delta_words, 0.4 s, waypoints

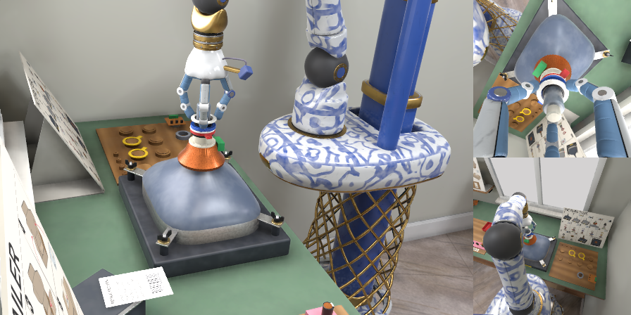R -33 452 1063, 1 100 0, -86 0 -51, 49, tips 0 -32 146, 28 17 147, -28 16 147. Base. Camera 711, 4 46 89, 100 -8 0

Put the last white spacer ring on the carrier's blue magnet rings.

R left 2 down 3 near 1 tipaway 0 close 14t500504499i495497498m506496498 B500500500
